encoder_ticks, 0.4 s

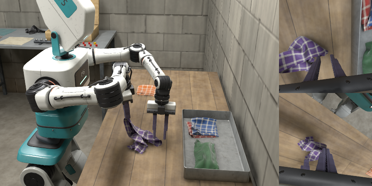R joints 105 20 -94 118 98 -72 75, 339 30 139, 5 23 -97, -38 90 20, 2. L joints 95 15 -103 80 102 -72 -25, 495 8 52, -2 -15 -99, 100 4 -3, 36. Torso joints 334. Base. Camera 571 -1337 876, -12 91 -41, 99 13 0
3237,2279,982,3385,3163,1229,2902,2,3131,2217,874,2960,3211,1224,1764,36,334,0,0,2048

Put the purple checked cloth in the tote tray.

3237,2271,984,3379,3164,1232,2921,0,3127,2206,872,2959,3203,1228,1764,36,334,0,0,2048
